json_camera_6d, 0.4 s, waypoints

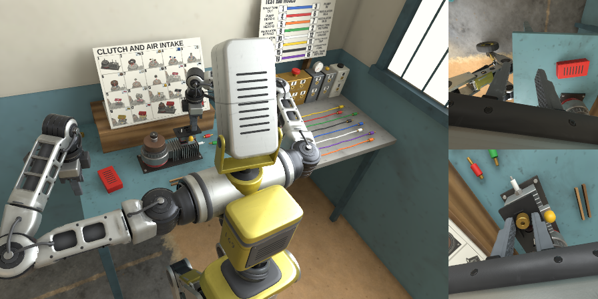R -122 -96 1232, -10 72 68, 21 69 -70, 26. L -410 99 885, -10 72 69, -24 -69 68, 38. Base. Camera 1696, 10 -72 -68
{"right": {"position": [-0.122, -0.096, 1.232], "rotation": [0.973, -0.070, 0.218, 0.205, 0.689, -0.695], "gripper": 0.026}, "left": {"position": [-0.410, 0.099, 0.885], "rotation": [-0.964, 0.096, -0.248, -0.244, -0.688, 0.684], "gripper": 0.038}, "base": [0.000, 0.000, 0.000]}

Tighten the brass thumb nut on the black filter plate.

{"right": {"position": [-0.122, -0.096, 1.232], "rotation": [0.422, -0.593, 0.686, 0.901, 0.360, -0.242], "gripper": 0.026}, "left": {"position": [-0.410, 0.099, 0.885], "rotation": [-0.964, 0.096, -0.248, -0.244, -0.688, 0.684], "gripper": 0.038}, "base": [0.000, 0.000, 0.000]}
